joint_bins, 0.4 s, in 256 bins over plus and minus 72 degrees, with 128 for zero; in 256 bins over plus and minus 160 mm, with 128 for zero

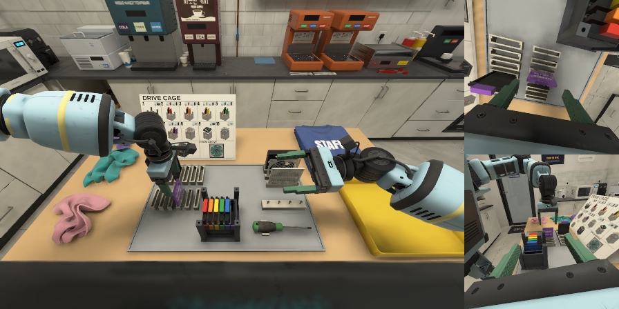R joints 53 65 -55 116 -34 44 -91, 380 -139 244, 2 99 -17, 99 1 17, 88. L joints 121 38 -125 111 -83 65 -24, 425 199 141, 0 1 -100, -100 0 0, 86. Torso joints 501. Base. Head 0 46. Camera 116 0 587, 69 0 -72, 0 -100 0

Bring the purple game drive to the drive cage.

128 128 128 128 128 128 128 203 126 128 128 127 127 127 127 199 128 128 128 128 128 128
